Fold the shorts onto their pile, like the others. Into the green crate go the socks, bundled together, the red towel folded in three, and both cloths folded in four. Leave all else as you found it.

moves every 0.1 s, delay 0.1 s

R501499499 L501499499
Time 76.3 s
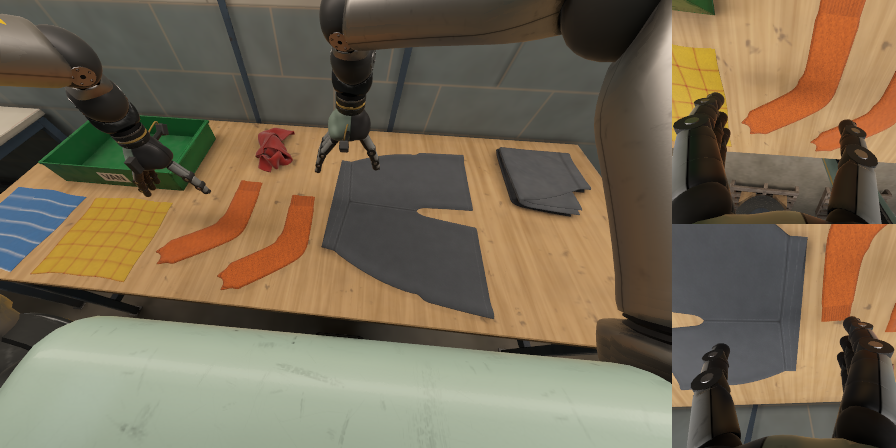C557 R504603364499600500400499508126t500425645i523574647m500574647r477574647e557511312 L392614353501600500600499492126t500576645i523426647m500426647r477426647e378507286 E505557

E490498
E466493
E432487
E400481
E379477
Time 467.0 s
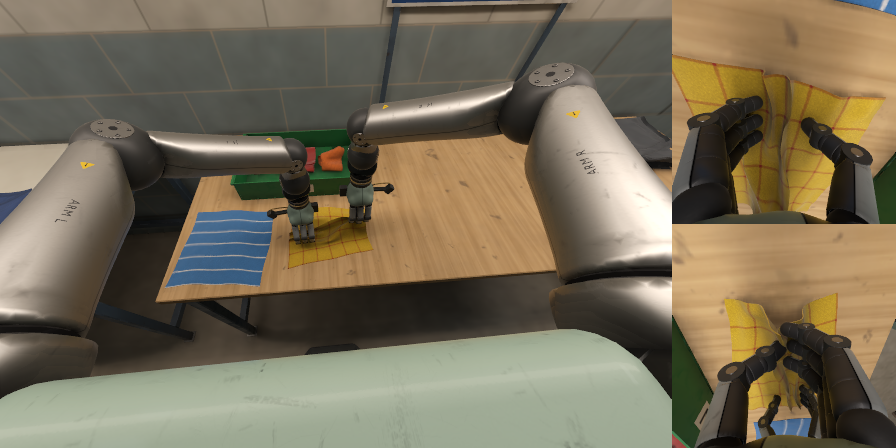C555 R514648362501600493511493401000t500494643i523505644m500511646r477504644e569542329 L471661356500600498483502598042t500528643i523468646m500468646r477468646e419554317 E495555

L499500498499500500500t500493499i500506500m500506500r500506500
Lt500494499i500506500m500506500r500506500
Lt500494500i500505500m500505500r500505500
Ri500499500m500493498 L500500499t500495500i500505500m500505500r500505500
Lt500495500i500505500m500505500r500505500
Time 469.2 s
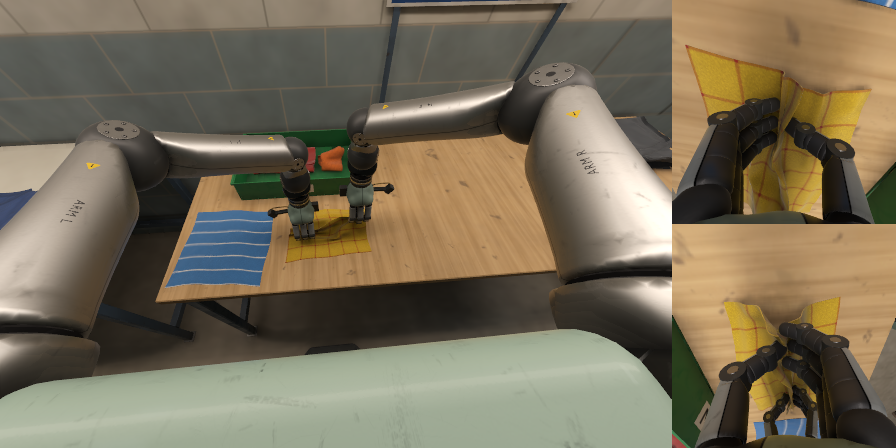C555 R514648362501600493511493401000t500495643i523504644m500511647r477503644e569542330 L472661356501600495483505598004t500508641i523487645m500487645r477486645e421555318 E495555

Rm500491497 Lt500498500i500502500r500503500
Lt500498500i500502500m500503500
Lt500497500i500502500r500502500
Lt500497499i500502500m500503499r500502500
Lt500496499i500502500m500504499r500502500
Li500502500r500502500
Li500502500
Lt500496498m500505499r500502499
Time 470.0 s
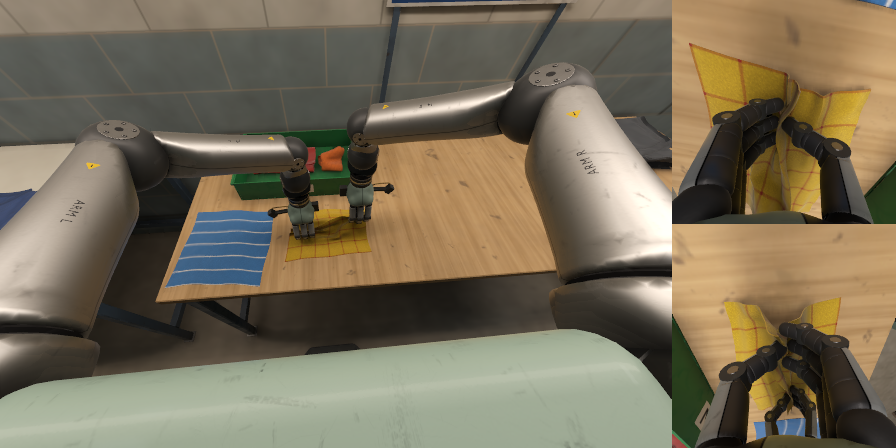C555 R514648362501600493511493401000t500495643i523504644m500511647r477503644e569542330 L472661356501600495483505598001t500506642i523491645m500488646r477490645e421555318 E495555

L500498499i500502499
L500493500t500495498
R500498499 L499486501r500502500
R500497499 L498480501i500501500
R500496499 L498477502m500506498
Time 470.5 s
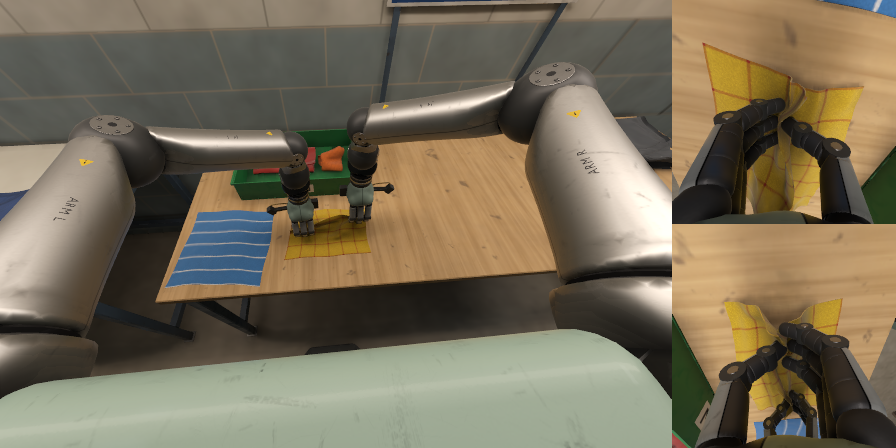C555 R514647362501600493511493401000t500495643i523504644m500511647r477503644e569541329 L472657356501600495483505598001t500506642i523492644m500488646r477491645e420553317 E495555

R499495500 L498475502i500501500
R499493501 L498475502
R499491501501500500500 L498476503501502500500i500501500
R499488502502500500500 L498476504501503500500
R499484503503501500500 L498476504501503500500e503482499
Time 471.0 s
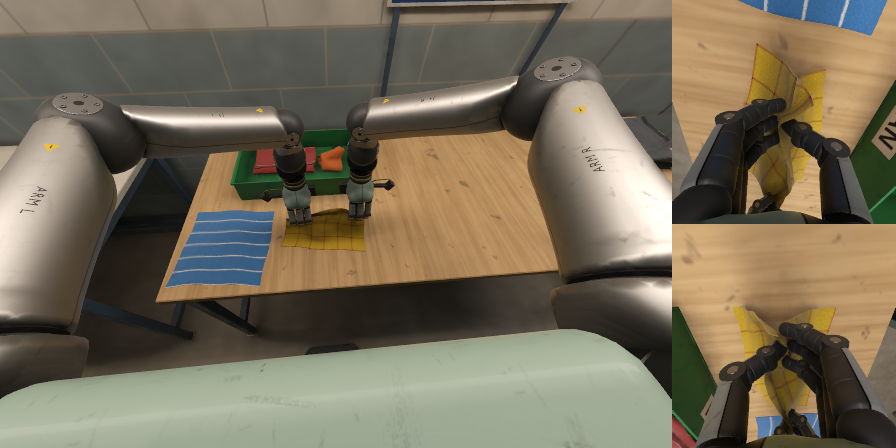C555 R513644362500600494511494401000t500495643i523504644m500511647r477503644e569540329 L470644358501600496484504599001t500506642i523493645m500488646r477491645e418545317 E495555

R498481504503501500500 L497476505502502500500e504476498
R497479505 L497477505502502501500e503477497
R497477506502500500500 L496478506502503501500e504483498
R497476505502501500500 L497479506502503500500
R497479504502501500500 L497483504501502500500
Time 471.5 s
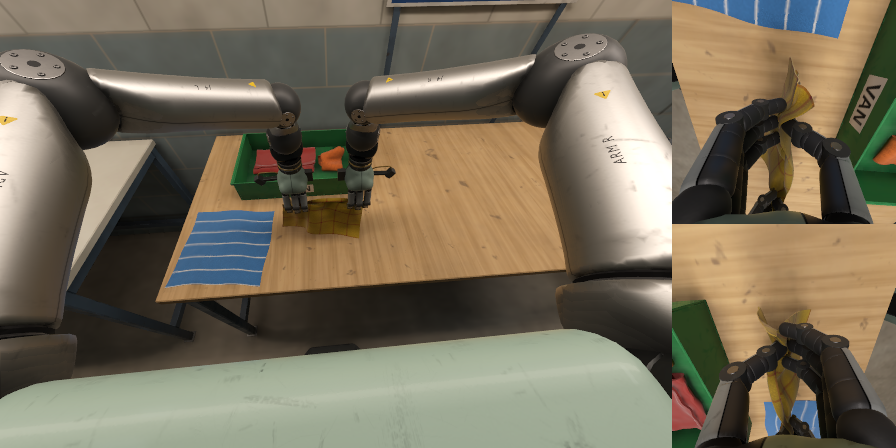C555 R512633366500600499510499400000t500495643i523504644m500511647r477503644e569534328 L469632362500600499489501599001t500506642i523493645m500488646r477491645e418534315 E495555

R498487503 L498489502
R499493501 L499494501
R500496500
L500499499501501500500
hold
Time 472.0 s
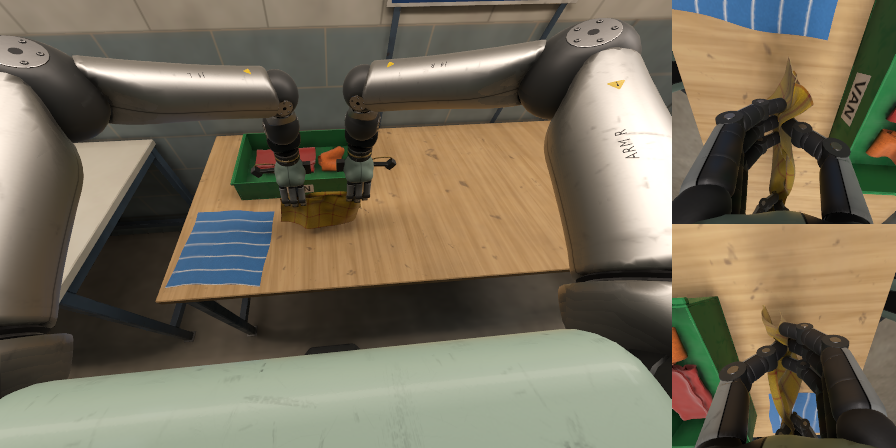C555 R511628367500600500509500400000t500495643i523504644m500511647r477503644e569531327 L468628363500600500491500600001t500506642i523493645m500488646r477491645e418531315 E495555

hold
hold
hold
hold
hold
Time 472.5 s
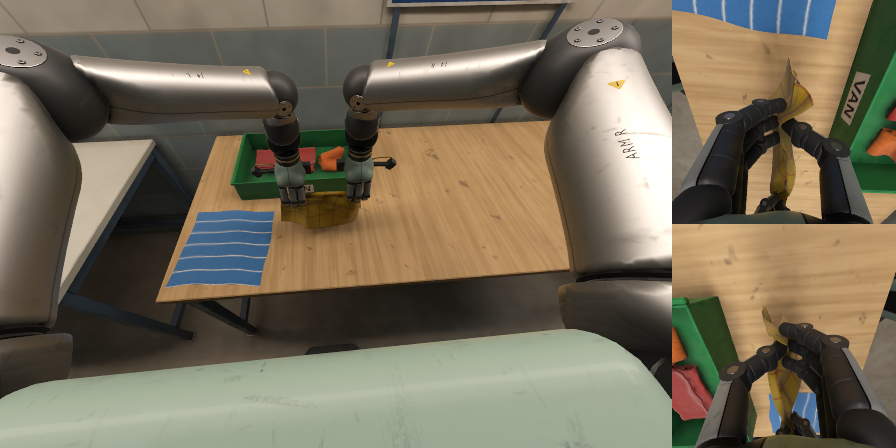C555 R511628367500600500509500400000t500495643i523504644m500511647r477503644e569531328 L468628363500600500492500600001t500506642i523493645m500488646r477491645e418531315 E495555

hold
hold
hold
hold
R501503498502500500500 L500503498502500500500
R501507496504500500500 L499508496504500500500
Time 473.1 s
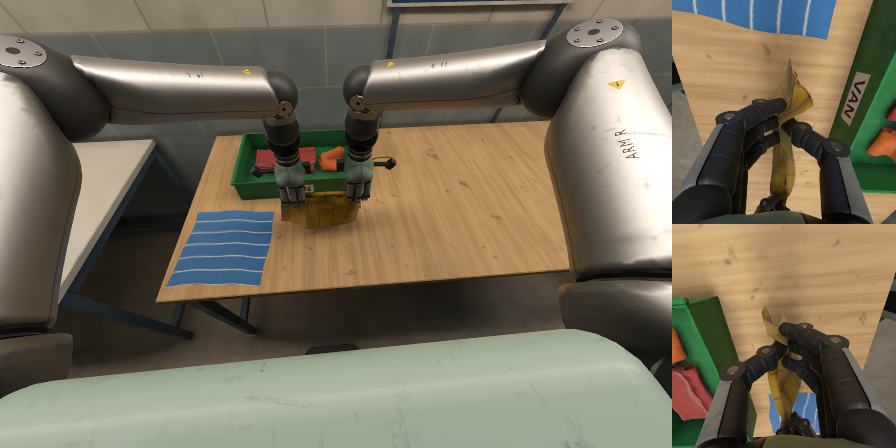C555 R511628367500600500509500400000t500495643i523504644m500511647r477503644e569531328 L468629363500600501491499600001t500506642i523493645m500488646r477491645e418531315 E495555

R502511493506500501500 L498513493506500501500
R503514491509500501500 L499516490508500501500
R503515487510500501500 L500517487509500501500
R502514484509500501500 L500515485509500500500
R501513482508500501500 L501513483509500500500
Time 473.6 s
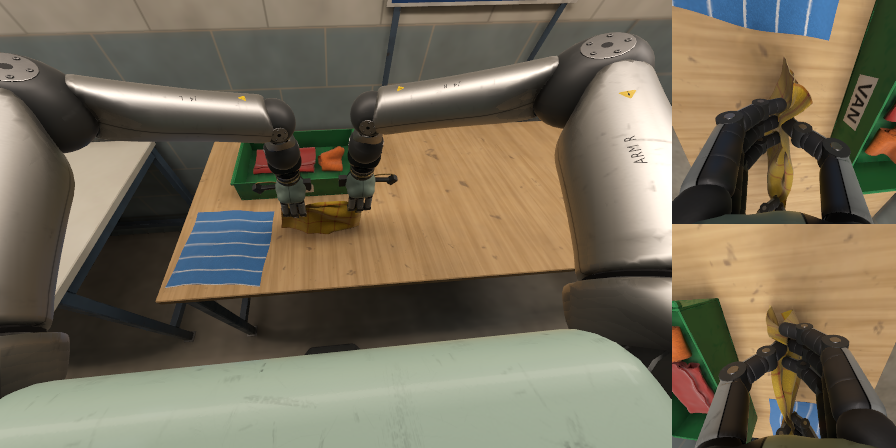C555 R513636363499599514509514401000t500495643i523504644m500511647r477503644e575534327 L468637359498599514491486599001t500506642i523493645m500488646r477491645e412534314 E495555

R501511481507500501500 L501511481508500500500
R502509480507500500500 L501510481506500500500
R502510480507500500500 L501510481506500501500
R501511481506499501500e502504500 L502510482507500501500
R502512481506500501500 L502511482506500500500
